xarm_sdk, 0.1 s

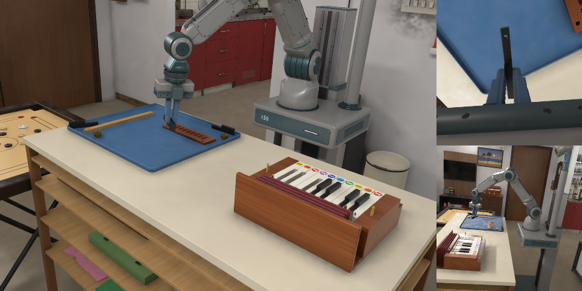R 591 -127 126, 5 -9 -99, -90 43 -8, 10. Base. Camera 1388 765 551, -69 -60 -39, -67 74 4
arm.set_servo_cartesian([591.5, -126.7, 125.7, -175.2, -3.5, -116.1])
arm.set_gripper_position(75)
base.move(0.0, 0.0, 0.0)

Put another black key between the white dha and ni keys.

arm.set_servo_cartesian([589.2, -63.2, 138.6, -175.0, -4.0, -101.0])
arm.set_gripper_position(0)
